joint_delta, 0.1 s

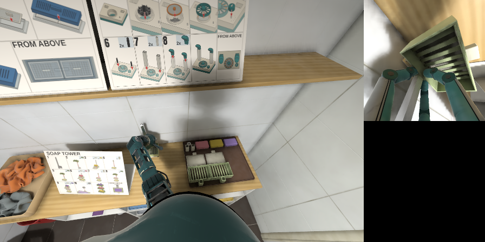R joints -43 29 60 -44 -69 -74, 536 325 903, 32 28 -91, -71 71 -3, 17, tips 0 -21 152, 6 3 151, -19 11 152. Torso joints 800. Base. Head 10 49. Camera 107 13 1692, 65 11 -75, 17 -99 0

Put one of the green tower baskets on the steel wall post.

R499505452488528534485t500504499i498498499m505496497 B500500500
